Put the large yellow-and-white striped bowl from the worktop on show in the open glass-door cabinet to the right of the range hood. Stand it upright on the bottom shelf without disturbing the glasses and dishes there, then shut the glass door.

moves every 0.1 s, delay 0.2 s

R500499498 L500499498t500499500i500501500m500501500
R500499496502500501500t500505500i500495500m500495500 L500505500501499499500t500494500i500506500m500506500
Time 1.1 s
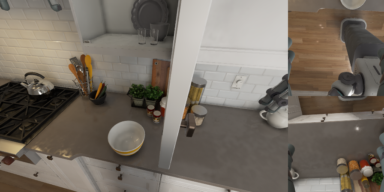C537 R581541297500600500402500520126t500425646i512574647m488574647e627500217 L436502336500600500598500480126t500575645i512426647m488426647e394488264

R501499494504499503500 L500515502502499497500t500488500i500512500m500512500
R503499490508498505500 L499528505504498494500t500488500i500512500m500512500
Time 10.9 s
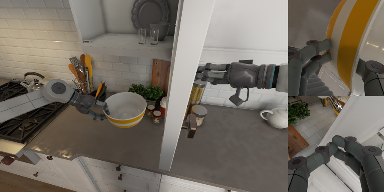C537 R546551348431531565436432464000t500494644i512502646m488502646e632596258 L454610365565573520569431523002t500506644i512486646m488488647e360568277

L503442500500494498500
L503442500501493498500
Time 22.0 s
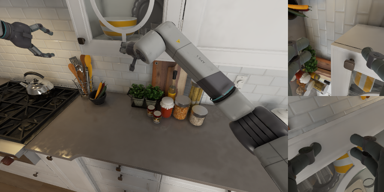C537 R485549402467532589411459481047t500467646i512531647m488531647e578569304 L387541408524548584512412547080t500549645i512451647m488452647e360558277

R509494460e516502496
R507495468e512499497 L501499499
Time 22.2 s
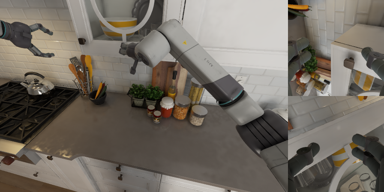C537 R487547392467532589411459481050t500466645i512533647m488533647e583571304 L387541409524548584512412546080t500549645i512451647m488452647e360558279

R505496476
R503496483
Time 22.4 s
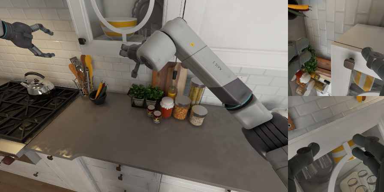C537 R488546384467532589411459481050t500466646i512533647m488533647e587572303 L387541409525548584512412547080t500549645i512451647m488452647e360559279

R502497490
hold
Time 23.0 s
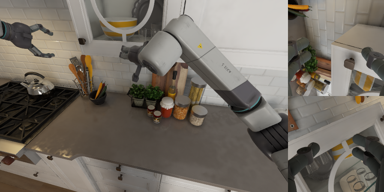C537 R490545377467532589411459481050t500466646i512533647m488533647e589572302 L387542409524548584512412547080t500549645i512451647m488452647e360558278

hold
hold
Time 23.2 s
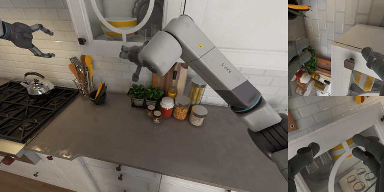C537 R490546377467532588411459481050t500466646i512533647m488533647e589572302 L387542409524548584512412547080t500549645i512451647m488452647e360558278

hold
hold
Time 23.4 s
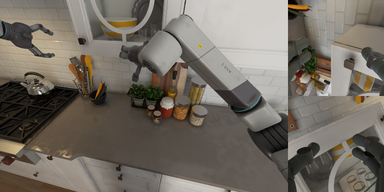C537 R490545377467532589411459481050t500466646i512533647m488533647e589572302 L387541409524548584512412546080t500549645i512451647m488452647e360558278

hold
hold
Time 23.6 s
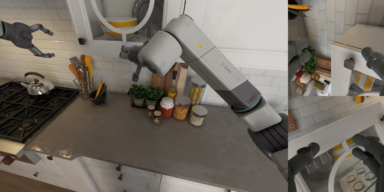C537 R490545377467532589411459481050t500466646i512533647m488533647e589572302 L387542409524548584512412546080t500549645i512451647m488452647e360558278

hold
hold
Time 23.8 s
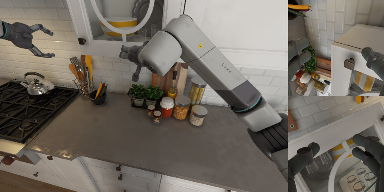C537 R490545377467532589411459481050t500466646i512533647m488533647e589572302 L387542409524548584512412547080t500549645i512451647m488452647e360558278

hold
hold
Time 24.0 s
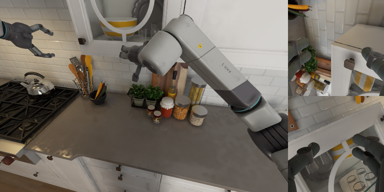C537 R490545377467532589411459481050t500466646i512533647m488533647e589572302 L387542409524548584512412547080t500549645i512451647m488452647e360558278

done
